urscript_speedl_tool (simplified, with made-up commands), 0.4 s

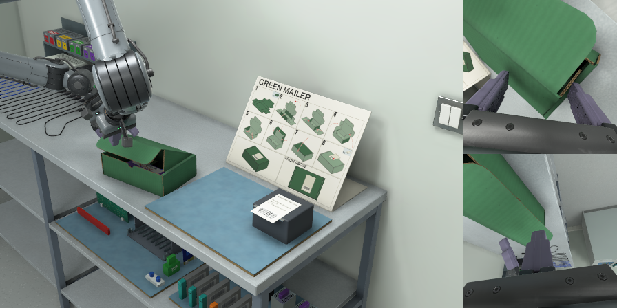R -328 671 1360, -24 82 52, -81 12 -58, 0. L -335 734 1503, 53 85 -7, -81 52 27, 94. Base. Camera 1701, 0 47 89, 100 -1 0

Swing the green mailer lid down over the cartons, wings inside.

right: speedl(in_tool([-0.067, 0.037, 0.108, -0.14, -0.07, -0.87]), a=5)
right: rq_move(254)
left: speedl(in_tool([0.000, 0.000, 0.000, 0.00, 0.00, 0.00]), a=5)
left: rq_move(0)
set_base([0.000, 0.000, 0.000])
